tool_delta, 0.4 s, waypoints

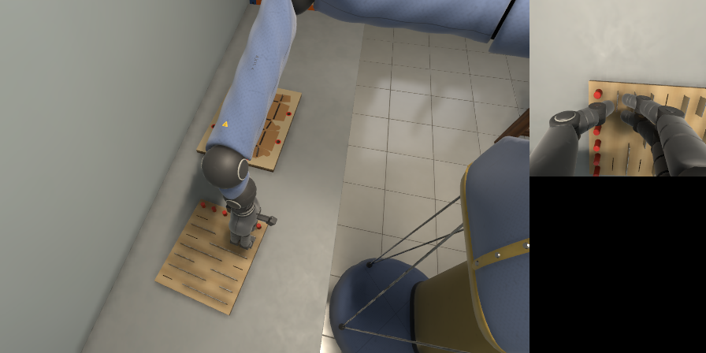R -80 845 305, 0 100 0, -38 0 -93, 11, tips 0 -17 177, 15 16 178, -15 16 178. Base. Camera 904, -3 86 50, 100 4 0

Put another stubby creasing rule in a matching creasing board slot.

R498500524500500500500t500500500i500500500m500500500 B500500500
